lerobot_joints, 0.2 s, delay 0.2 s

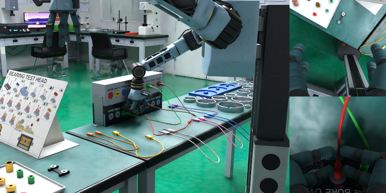R joints 49 65 -79 83 72 -60 -40, 452 -410 29, 5 -3 -100, 46 89 0, 7, tips 19 -12 108, 19 11 108, -19 14 108, -19 -14 108. L joints 125 38 -111 78 -64 97 -53, 522 227 442, 0 0 -100, 0 -100 0, 112, tips 19 66 131, 19 -66 131, -19 -66 131, -19 66 131. Torso joints 778. Base. Camera 69 1251 538, 19 -95 -24, -98 -20 0
{"right_j1.pos": 49.2, "right_j2.pos": 64.7, "right_j3.pos": -79.0, "right_j4.pos": 83.3, "right_j5.pos": 72.3, "right_j6.pos": -60.2, "right_j7.pos": -40.3, "right_grip.pos": 6, "right_thumb_x.pos": 18.6, "right_thumb_y.pos": -12.3, "right_thumb_z.pos": 107.9, "right_index_x.pos": 18.6, "right_index_y.pos": 11.1, "right_index_z.pos": 107.9, "right_middle_x.pos": -18.6, "right_middle_y.pos": 13.6, "right_middle_z.pos": 107.9, "right_ring_x.pos": -18.6, "right_ring_y.pos": -13.7, "right_ring_z.pos": 107.5, "left_j1.pos": 125.4, "left_j2.pos": 38.4, "left_j3.pos": -111.4, "left_j4.pos": 78.5, "left_j5.pos": -63.8, "left_j6.pos": 97.4, "left_j7.pos": -53.3, "left_grip.pos": 100, "left_thumb_x.pos": 18.6, "left_thumb_y.pos": 66.1, "left_thumb_z.pos": 131.0, "left_index_x.pos": 18.6, "left_index_y.pos": -66.1, "left_index_z.pos": 131.0, "left_middle_x.pos": -18.6, "left_middle_y.pos": -66.1, "left_middle_z.pos": 131.0, "left_ring_x.pos": -18.6, "left_ring_y.pos": 66.1, "left_ring_z.pos": 131.0, "t1.pos": 778.4, "forward.pos": 0.0, "left.pos": 0.0, "turn_left.pos": 0.0}

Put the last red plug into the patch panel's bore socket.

{"right_j1.pos": 51.9, "right_j2.pos": 70.0, "right_j3.pos": -76.7, "right_j4.pos": 91.4, "right_j5.pos": 73.6, "right_j6.pos": -66.0, "right_j7.pos": -35.9, "right_grip.pos": 19, "right_thumb_x.pos": 18.6, "right_thumb_y.pos": -17.8, "right_thumb_z.pos": 109.3, "right_index_x.pos": 18.6, "right_index_y.pos": 19.1, "right_index_z.pos": 109.4, "right_middle_x.pos": -18.6, "right_middle_y.pos": 19.2, "right_middle_z.pos": 108.9, "right_ring_x.pos": -18.6, "right_ring_y.pos": -18.1, "right_ring_z.pos": 109.6, "left_j1.pos": 125.6, "left_j2.pos": 38.7, "left_j3.pos": -111.3, "left_j4.pos": 78.9, "left_j5.pos": -63.8, "left_j6.pos": 97.4, "left_j7.pos": -53.1, "left_grip.pos": 100, "left_thumb_x.pos": 18.6, "left_thumb_y.pos": 66.1, "left_thumb_z.pos": 131.0, "left_index_x.pos": 18.6, "left_index_y.pos": -66.1, "left_index_z.pos": 131.0, "left_middle_x.pos": -18.6, "left_middle_y.pos": -66.1, "left_middle_z.pos": 131.0, "left_ring_x.pos": -18.6, "left_ring_y.pos": 66.1, "left_ring_z.pos": 131.0, "t1.pos": 778.4, "forward.pos": 0.1, "left.pos": -0.1, "turn_left.pos": 0.0}
